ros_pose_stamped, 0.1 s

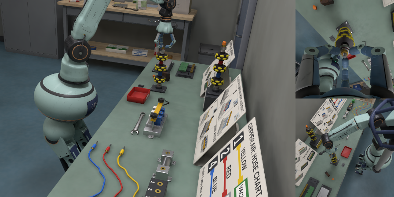R 374 279 260, 0 0 -100, 44 -90 0, 25, tips 0 -21 133, 18 10 132, -17 11 132. Base. Camera 634 -1489 755, -16 89 -42, 97 21 8
pose: {position: {x: 0.3738, y: 0.2786, z: 0.2604}, orientation: {x: 0.974, y: 0.225, z: 0.000, w: 0.001}}
gripper: {position: 0.0251}
thumb: {thumb_x: 0.0000, thumb_y: -0.0209, thumb_z: 0.1327}
index: {index_x: 0.0179, index_y: 0.0103, index_z: 0.1323}
middle: {middle_x: -0.0166, middle_y: 0.0112, middle_z: 0.1322}
base: {forward: 0.0000, left: 0.0000, turn_left: 0.000}

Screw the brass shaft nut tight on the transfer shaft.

pose: {position: {x: 0.3739, y: 0.2783, z: 0.2603}, orientation: {x: 0.973, y: 0.232, z: 0.000, w: 0.001}}
gripper: {position: 0.0254}
thumb: {thumb_x: 0.0000, thumb_y: -0.0205, thumb_z: 0.1326}
index: {index_x: 0.0186, index_y: 0.0103, index_z: 0.1325}
middle: {middle_x: -0.0175, middle_y: 0.0109, middle_z: 0.1322}
base: {forward: -0.0001, left: 0.0002, turn_left: 0.001}
